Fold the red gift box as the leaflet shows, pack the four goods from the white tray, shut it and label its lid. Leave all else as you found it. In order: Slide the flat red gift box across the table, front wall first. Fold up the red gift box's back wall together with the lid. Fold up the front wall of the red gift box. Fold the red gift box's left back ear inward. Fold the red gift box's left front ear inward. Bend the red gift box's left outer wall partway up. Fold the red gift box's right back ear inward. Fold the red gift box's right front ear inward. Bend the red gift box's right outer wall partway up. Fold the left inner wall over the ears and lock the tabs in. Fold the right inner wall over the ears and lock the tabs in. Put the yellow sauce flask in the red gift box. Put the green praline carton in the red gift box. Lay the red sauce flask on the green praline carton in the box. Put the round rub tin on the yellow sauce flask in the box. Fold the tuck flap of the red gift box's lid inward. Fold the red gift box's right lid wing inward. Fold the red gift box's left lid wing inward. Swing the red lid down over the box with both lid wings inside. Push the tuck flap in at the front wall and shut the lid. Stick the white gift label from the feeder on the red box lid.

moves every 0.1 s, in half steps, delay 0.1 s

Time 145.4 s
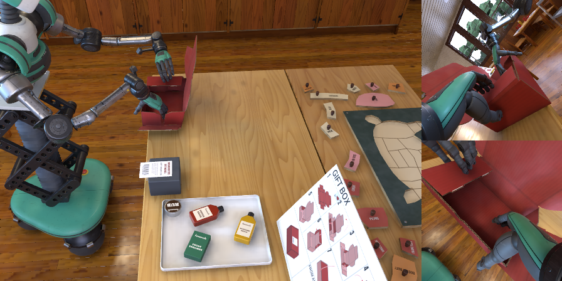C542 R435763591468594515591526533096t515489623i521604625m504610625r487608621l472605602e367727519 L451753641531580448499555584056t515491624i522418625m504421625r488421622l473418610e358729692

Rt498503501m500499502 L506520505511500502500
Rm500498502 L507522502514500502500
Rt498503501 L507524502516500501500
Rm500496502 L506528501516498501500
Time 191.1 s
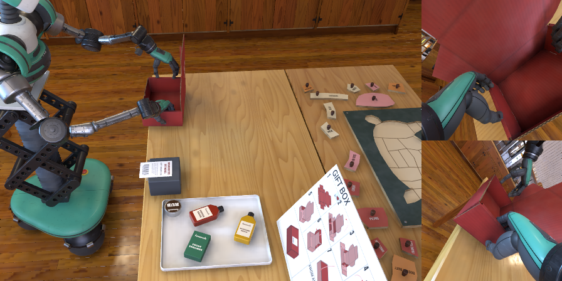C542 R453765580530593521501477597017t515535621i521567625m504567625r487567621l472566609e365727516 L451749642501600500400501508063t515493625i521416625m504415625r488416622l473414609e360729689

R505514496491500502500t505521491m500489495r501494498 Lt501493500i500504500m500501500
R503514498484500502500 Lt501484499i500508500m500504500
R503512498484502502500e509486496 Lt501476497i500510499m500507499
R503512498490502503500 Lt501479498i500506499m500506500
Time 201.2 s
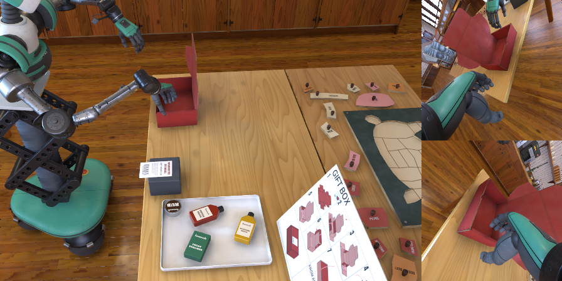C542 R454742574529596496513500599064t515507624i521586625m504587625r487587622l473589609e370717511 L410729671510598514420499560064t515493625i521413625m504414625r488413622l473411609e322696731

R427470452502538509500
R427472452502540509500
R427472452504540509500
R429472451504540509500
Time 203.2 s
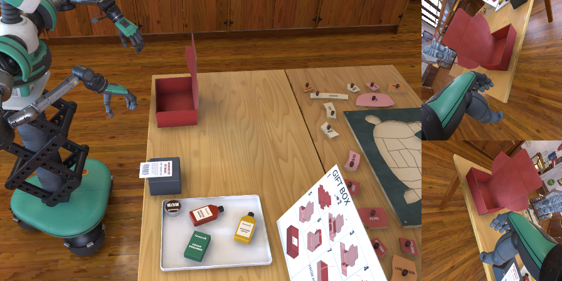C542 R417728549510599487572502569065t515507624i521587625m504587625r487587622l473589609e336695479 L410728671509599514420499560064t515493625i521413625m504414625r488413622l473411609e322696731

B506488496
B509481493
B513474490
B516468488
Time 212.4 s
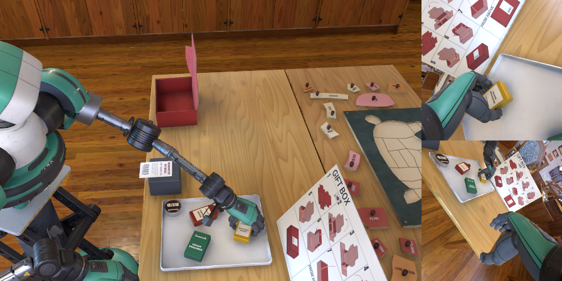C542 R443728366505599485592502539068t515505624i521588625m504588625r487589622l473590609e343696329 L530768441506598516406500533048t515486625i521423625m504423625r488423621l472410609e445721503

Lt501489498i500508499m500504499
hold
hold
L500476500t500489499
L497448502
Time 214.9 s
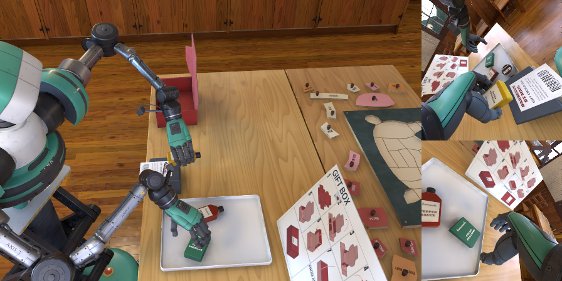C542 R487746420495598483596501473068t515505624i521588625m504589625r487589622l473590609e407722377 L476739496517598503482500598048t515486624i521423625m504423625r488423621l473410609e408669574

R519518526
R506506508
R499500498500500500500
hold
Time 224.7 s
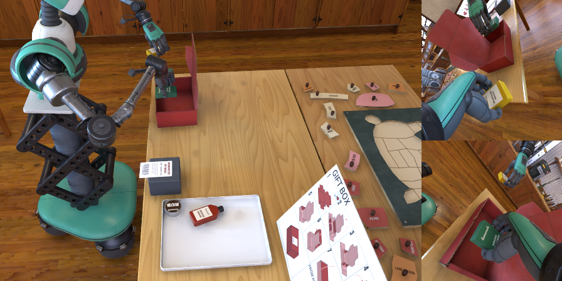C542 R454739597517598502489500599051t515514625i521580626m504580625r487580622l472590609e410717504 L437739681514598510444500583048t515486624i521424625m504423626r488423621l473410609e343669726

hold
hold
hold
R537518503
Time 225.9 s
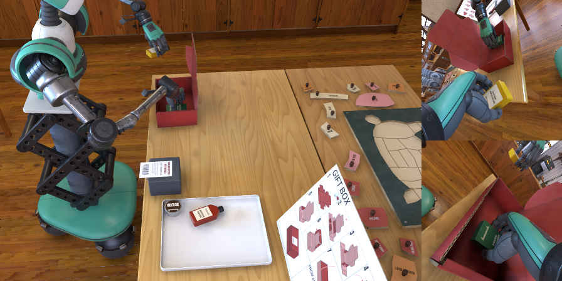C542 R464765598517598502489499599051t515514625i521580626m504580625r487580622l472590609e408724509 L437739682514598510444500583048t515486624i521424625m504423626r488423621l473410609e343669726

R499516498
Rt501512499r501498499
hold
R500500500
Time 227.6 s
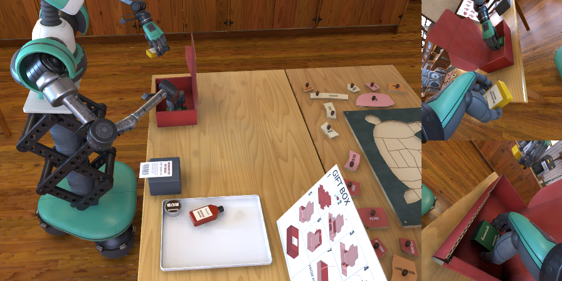C542 R464768598517598502489500599066t515506625i521589626m504587625r488588621l473590609e408725509 L437739682514598510444500583048t515486624i521424625m504423626r488423621l473410609e343669726

R500492500l499500500
R500454500
R499410498500502500500
R496390485498504501500
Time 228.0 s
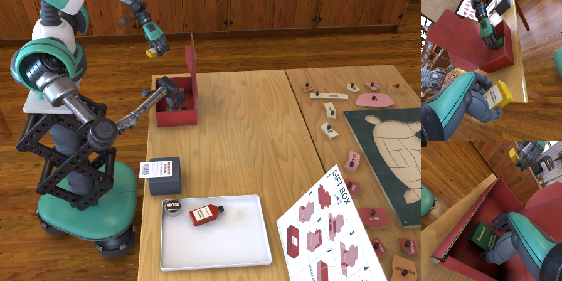C542 R464761598518598503489499599066t515506625i521587626m504587625r488588621l473588610e408724509 L437739682514598510444500583048t515486624i521424625m504423626r488423621l473410609e343669726

R496394468498510501500 L499498496500502500500
R490410443500526500500 L508500477500508500500
R487428422500542500500 L515500456500514500500
R486452421500544500500e457462429 L521500437500518500500e537640503
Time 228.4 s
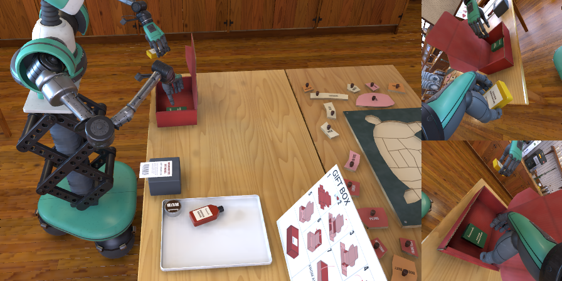C542 R462739587518598499507500600066t515506625i521587626m504587625r488588621l473587610e407715498 L438739677515599509449500586048t515486624i521424625m504423626r488423621l473410609e346678727

R489470431500540500500e457464439 L526498428500522500500e555658487
R490480433500536500500 L532498416499526498500
R489480426501538502500 L537498405500530500500
R488480417500542503500 L537498395502532499500
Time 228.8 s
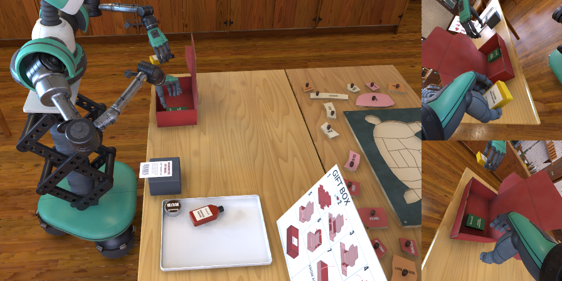C542 R459734572517598494535499594066t515506625i521587626m504587625r488588621l473587610e396707486 L444740660516599506465500594048t515486624i521424625m504423626r488423621l473410609e360707722

R485480414498542501500 L538498390502534499500
R485480414499542498500 L535500389499532498500
R484478415500542500500 L536502391499524498500
R487480430500536500500 L535510396499516498500
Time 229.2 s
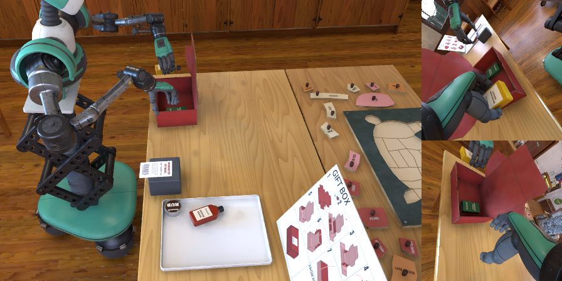C542 R456730553514598490562499578066t515506625i521587626m504587625r488588621l473587610e381691474 L452740637517599503486500599048t515486624i521424625m504423626r488423621l473410609e381719707

R493490460500520500500 L534528405
L527552425
L513572460
L502584489
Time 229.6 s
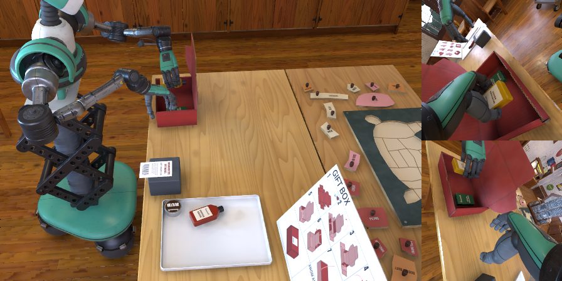C542 R455728548513599489569499572066t515506625i521587626m504587625r488588621l473587610e376684473 L458748622517599502490499599048t515486624i521424625m504423626r488423621l473410609e390723698

R498498501 L497586502
L497574502
L498548501
L500528500
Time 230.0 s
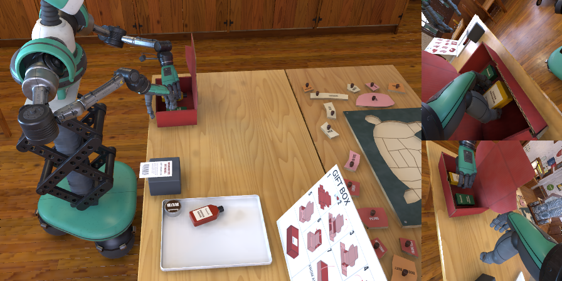C542 R455728548513598488569499572066t515506625i521587626m504587625r488588621l473587610e377684473 L458764622517598502489500599048t515486624i521424625m504423626r488423621l473410609e386728696

L500516500
L500510500
hold
L498500501
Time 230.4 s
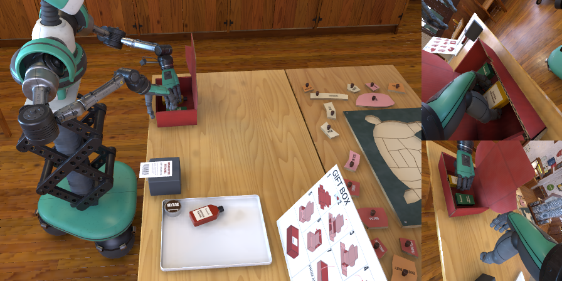C542 R455728548513598488569500572066t515506625i521587626m504587625r488588621l473587610e377684473 L458768622517598502489500599048t515486624i521424625m504423626r488423621l473410609e385729695

hold
hold
hold
L500500500t500493500i499504500m500502500
Lt500499500i500501500m500501500r500501500
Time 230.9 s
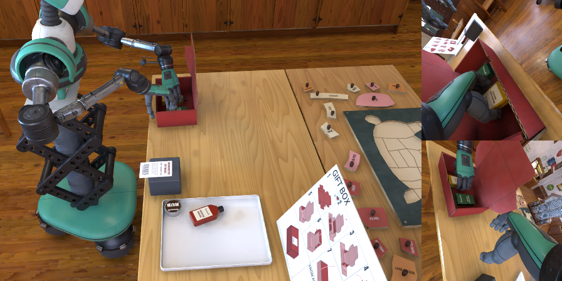C542 R455728548513598488569500572066t515506625i521587626m504587625r488588621l473587610e377684473 L458768622517598502489500599048t515486624i521424625m504423626r488423621l473410609e384729696

Lt500501500i500499500m500499500r500499500l500499500
Lt500501500i500498500m500498500r500498500l500498499
Lt500501500i500498500m500497500r500497500l500497499
Lt500502500i500497500m500497500r500497500l500496499
Lt500505500i500493500m500493500r500493500l499494498
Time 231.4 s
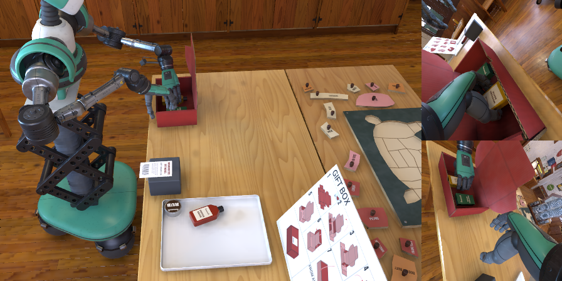C542 R455728548513598488569500572066t515506625i521587626m504587625r488588621l473587610e377684473 L458768622517598502489500599052t515489625i521421625m504421626r488421621l473409608e385730696

Lt500503500l499497499
Ll500499500
Lr500498500l500502501
Ll500503501
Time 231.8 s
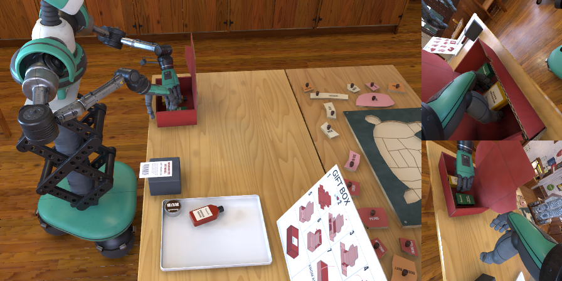C542 R455728548513598488569500572066t515506625i521587626m504587625r488588621l473587610e377684473 L458768622517598502489500599062t515492625i521415625m504414626r488414621l472407608e385730696

Ll500503501
L500482500l500503501
L500440500l500503501
L499402506l500503501
L496388518500496500500
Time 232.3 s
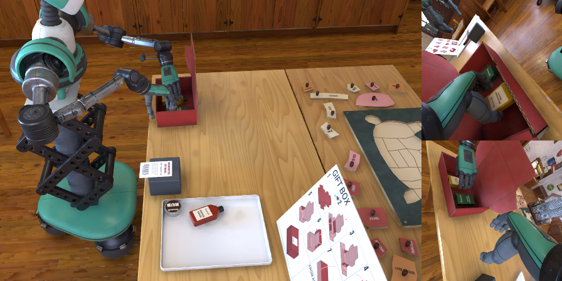C542 R455728548513598488569500572066t515506625i521587626m504587625r488588621l473587610e377684473 L458760622518598502489500599062t515492625i521415625m504414626r488414621l472411609e386728696

L490398537501486502500
L483414560500468500500
L477434580500452500500
L476454588500450500500
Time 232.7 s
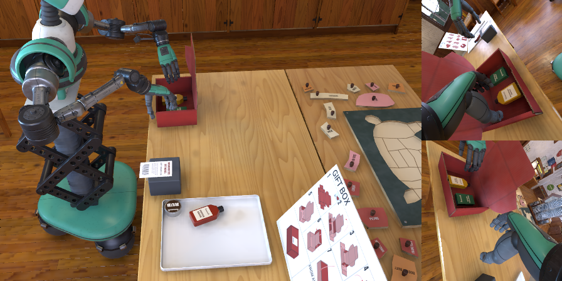C542 R455728548513599489569499572066t515506625i521587626m504587625r488588621l473587610e377684473 L455740631517598505474500596062t515492625i521415625m504414626r488414621l472412609e386721703

L476468588498452501500
L476476585500454503500
L477480582501456502500
L477480582501458502500
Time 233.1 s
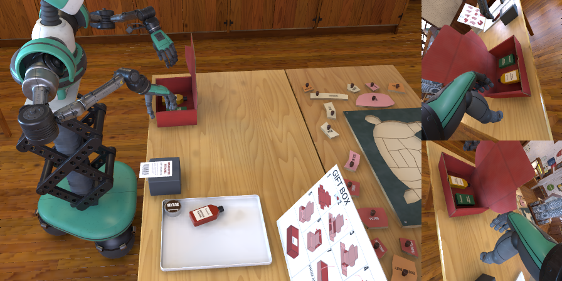C542 R455728548513599488569499572066t515506625i521587626m504587625r488588621l473587610e377684473 L450733650514599510442500581062t515492625i521415625m504414626r488414621l473412609e372715715

L478480584500458500500e431432544
L478480584500456500500
L481482572501462502500
L489490538501480502500
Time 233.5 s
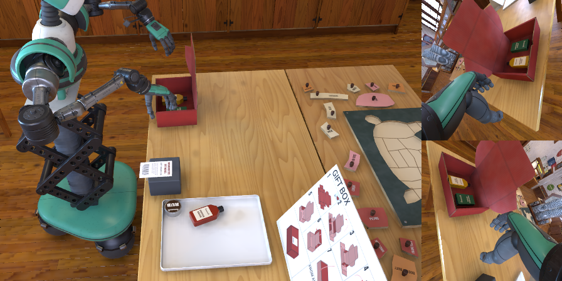C542 R455728548513598488569500572066t515506625i521587626m504587625r488588621l473587610e377684473 L445729667511599513420501560062t515492625i521415625m504414626r488414621l472412609e357701724

L496498511
L500500500
hold
hold
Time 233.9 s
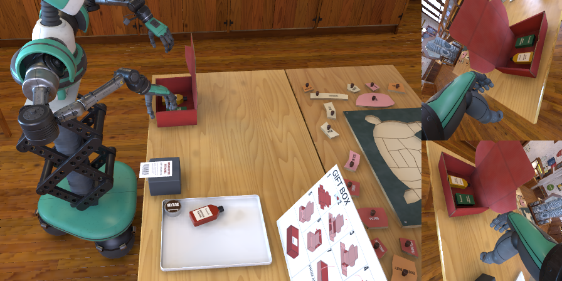C542 R455728548513598488569500572066t515506625i521587626m504587625r488588621l473587610e377684473 L444728670509599514417500555062t515492625i521415625m504414626r488414621l472412609e353695726

hold
B500498500
B500493500
B499487501
B498481501
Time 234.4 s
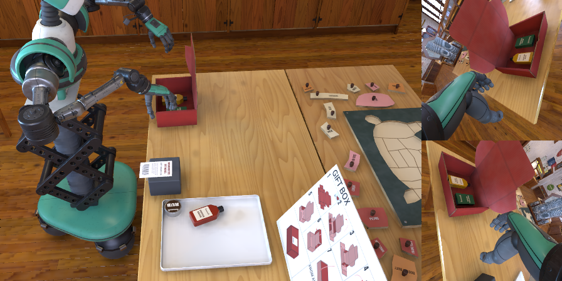C542 R455728547513598488569500572066t515506625i521587626m504587625r488588621l473587610e377684470 L444728669509599514417500555062t515492625i521415625m504414626r488414621l472412609e353695723

B498476501
B498471501
B498466502
B497460502
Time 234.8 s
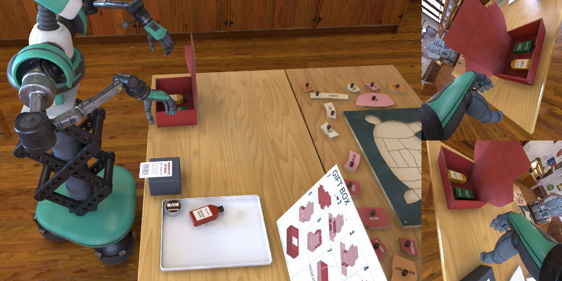C542 R455728538513598488569500573066t515506625i521587626m504587625r488588621l473587610e377684462 L444728660509599514417500555062t515492625i521415625m504414626r488414621l472412609e353695715

B497456502
B497452502
B497449503
B496446503
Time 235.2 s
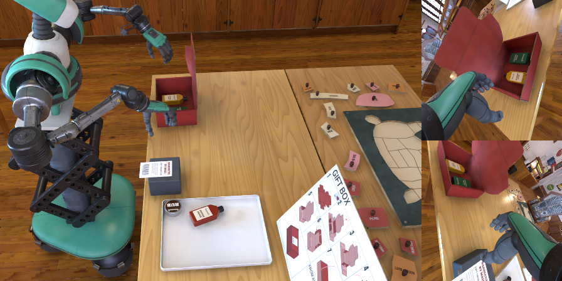C542 R457728521513598488568500573066t515506625i521587626m504587625r488588621l473587610e379684444 L445728642509599514416500555062t515492625i521415625m504414626r488414621l472412609e353695697

B496443503
B496441502
B496440503
B496439503
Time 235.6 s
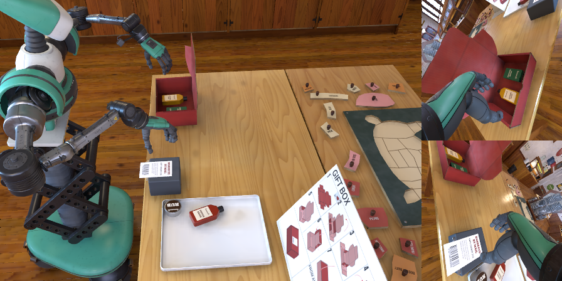C542 R458728498513598489568500574066t515506625i521587626m504587625r488588621l473587610e381684421 L445728620509599514416500554062t515492625i521415625m504414626r488414621l472412609e353695674

B496438503
B496438503
B496440503
B496441503
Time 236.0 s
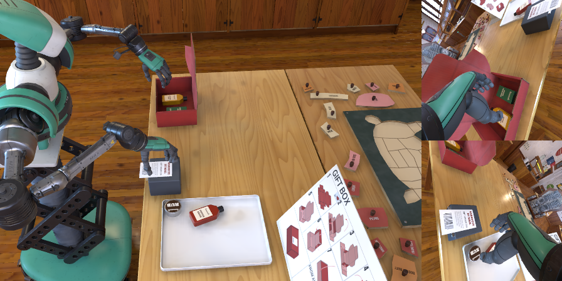C542 R460728473513598489567500574066t515506625i521587626m504587625r488588621l473587610e384684395 L447728594509599515415500553062t515492625i521415625m504414626r488414621l472412609e354695648

B496443502
B496445502
B497448502
B497451503
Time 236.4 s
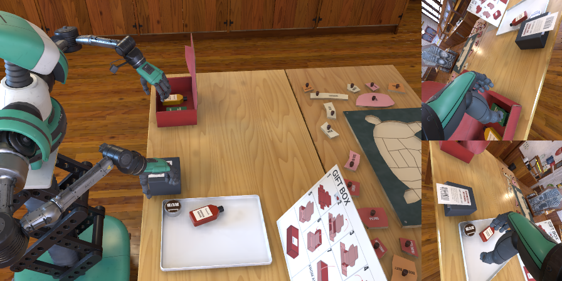C542 R462728449513598489566499575066t515506625i521587626m504587625r488588621l473587610e387684371 L448728571509599515415500553062t515492625i521415625m504414626r488414621l472412609e355695623

B497456503
B497460502
B498465501
B498469501
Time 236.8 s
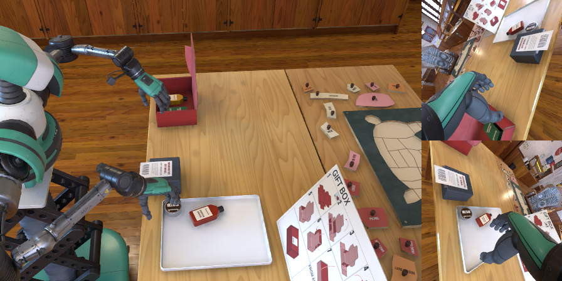C542 R465728429513599489566499575066t515506625i521587626m504587625r488588621l473587610e390684349 L449728550509598515415500552062t515492625i521415625m504414626r488414621l472412609e356695601

B498475501
B498480501
B499486501
B500492501
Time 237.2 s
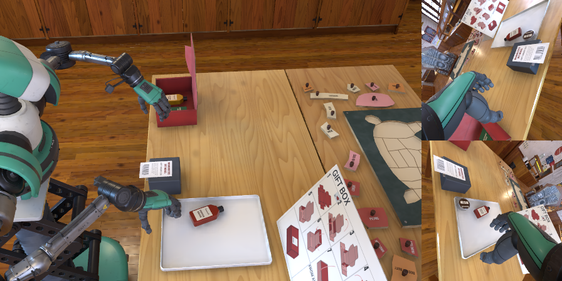C542 R465729420513599489566499575066t515506625i521587626m504587625r488588621l473587610e390684341 L449728541509598515414500552062t515492625i521415625m504414626r488414621l472412609e356695593

hold
hold
hold
hold
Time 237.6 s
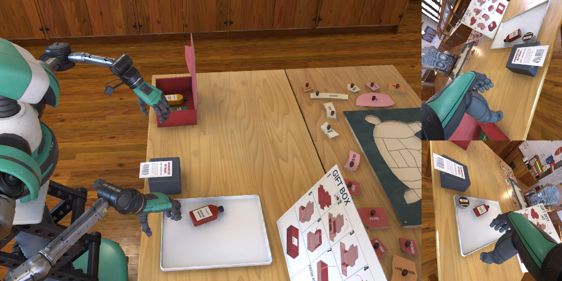C542 R466728418513598489566500576066t515506625i521587626m504587625r488588621l473587610e391684339 L450728540509599515414500552062t515492625i521415625m504414626r488414621l472412609e356695591

hold
hold
hold
hold
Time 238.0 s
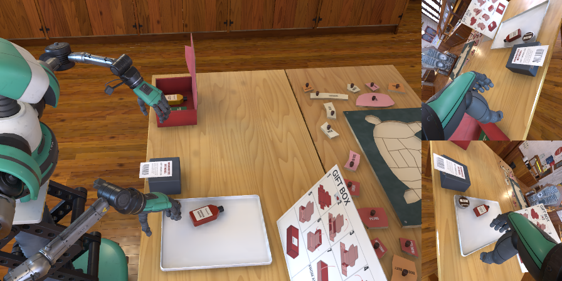C542 R466728418513598489566499576066t515506625i521587626m504587625r488588621l473587610e391684339 L450728540509599515414500552062t515492625i521415625m504414626r488414621l472412609e356695591

R524512529500476500500t500499500r500499500l500502499 Lt500504500i500496500m500496500r500496500l500497499
R549526559500452500500t500504500i500498500m500498500
R561534575500440500500t500501500i500499500m500499500 Ll500497499
R562532573500440500500t500502500i500499500l499503499
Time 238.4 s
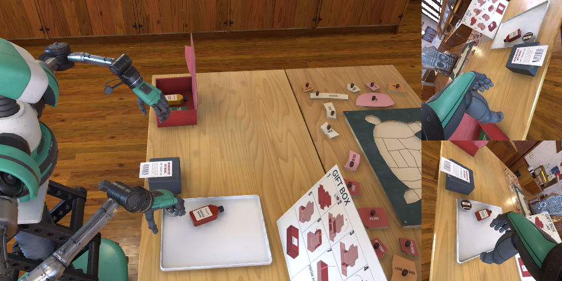C542 R470731424515599492552499585065t515507625i521587626m504587625r488587621l474586610e399697344 L449728540509598515414500552068t515495625i521412626m504411626r488411621l473410609e356695591

R561532575500440500500t500499500l499501500
R558534574500440500500
R555540571499440498500l499502499
R556546568499440498500l499504499
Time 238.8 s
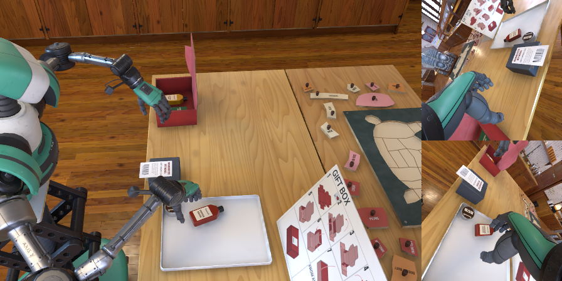C542 R484738440516599498511500599063t515508625i521586626m504586625r488587621l473586610e417712362 L450728540509599515414500552070t515496625i521411625m504411626r488410621l473408608e356695591

R552550563502442499500l500502499
R545548554502448499500
R526532531499468498500l500501500
R510512510499488498500
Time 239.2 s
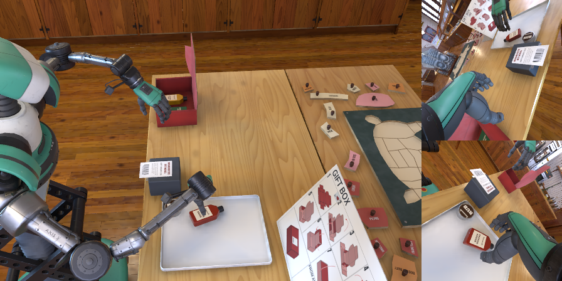C542 R495749455515599506466499594064t515507625i521586626m504586625r488587621l473588609e432715385 L450728540509599515414500552070t515496625i521411625m504411626r488410621l473408608e356695591

hold
hold
hold
hold
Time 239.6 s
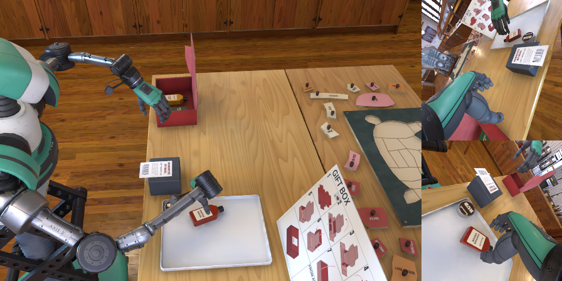C542 R496750455516599506464500593064t515507625i521586626m504586625r488587621l473589609e432715385 L449728540509599515414500552070t515496625i521411625m504411626r488410621l473408608e356695591

R500536500500506500500
R498572501500510500500
R497582500
R500564500
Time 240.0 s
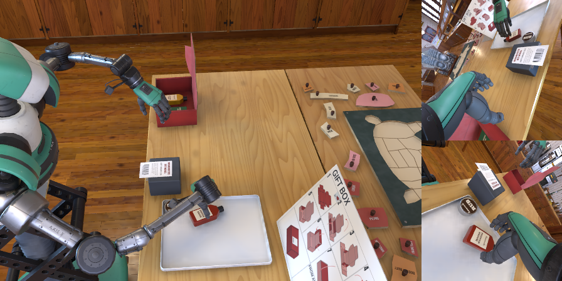C542 R496757455516599505468500595064t515507625i521586626m504586625r488587621l473589609e430718385 L450728540509599515414500552070t515496625i521411625m504411626r488410621l473408608e356695591

R500544500
R498524501
R498508501
hold
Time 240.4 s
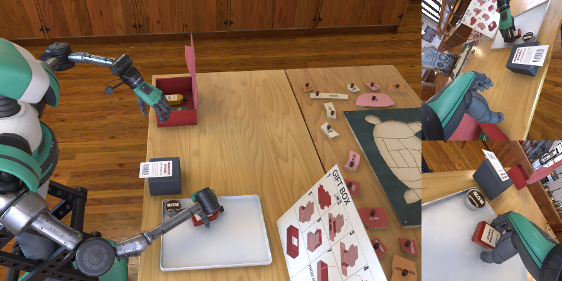C542 R496767455516599505469500595064t515507625i521586626m504586625r488587621l473589609e429721387 L450728540509599515414500552070t515496625i521411625m504411626r488410621l473408608e356695591

R499502498
Ri500501500
Rt500501500i500498500m500497500r500497500l500499500
Rt500503500i500495500m500495500r500495500l500496500
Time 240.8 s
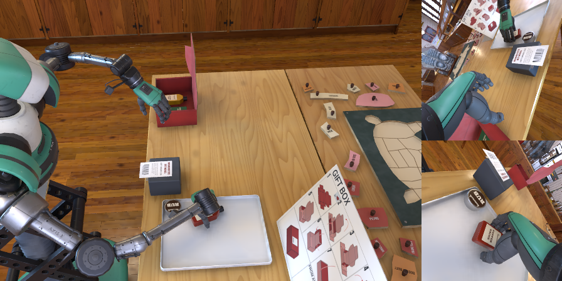C542 R496767455516599506469500595064t515507625i521586625m504586625r488587621l473589609e428721386 L450728540509599515414500552070t515496625i521411625m504411626r488410621l473408608e356695591

Rm500495500r500495500
Rt500503500i500495500m500495500r500495500l500496500
Rt500503500i500495500m500495500r500495500l500496500
Rt500503500i500495500m500495500r500495500l500496500
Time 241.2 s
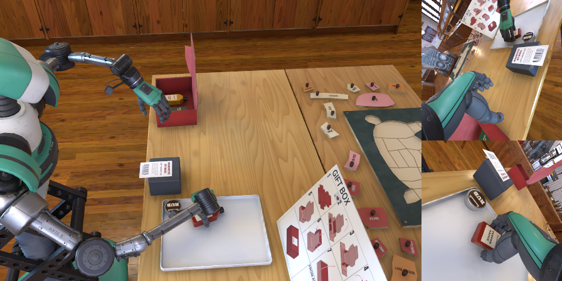C542 R495767455516599506469500595056t515510625i521583625m504580625r488581621l473584609e428721386 L449728540509599515414500552070t515496625i521411625m504411626r488410621l473408608e356695591

Rt500504500i500495500m500495500r500495500l500496500
Rt500499500i500495500m500499500r500495500l500496500
Ri501495500r500501500l500496500
Ri501495500l500496500
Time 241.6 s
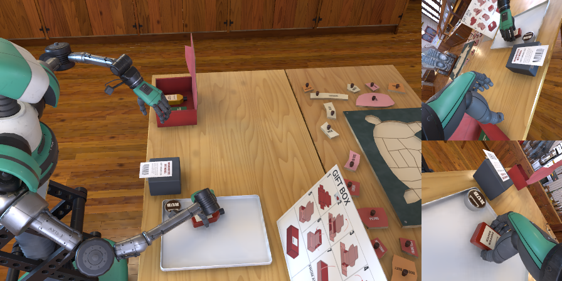C542 R495767455516599506469500595052t516511625i520579625m504577626r488576622l473578609e428721386 L449728540509599515414500552070t515496625i521411625m504411626r488410621l473408608e356695591

Ri500495500l500496500
Ri500495500l500496500
Ri500495500l500496500
Ri500498500l500496500
Rt500505499i500498499m500498499l500500499
